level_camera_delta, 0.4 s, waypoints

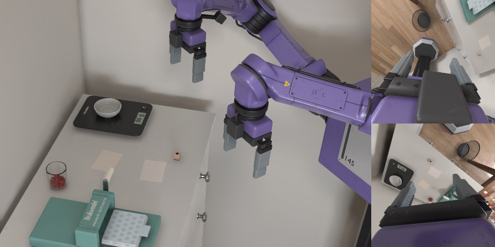R 31 867 1368, 0 100 0, 55 0 -83, 94. L 157 872 1019, 0 100 0, -55 0 83, 94. Camera 1189, 2 61 79, 100 -3 0

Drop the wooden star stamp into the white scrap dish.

R498509495505493499500
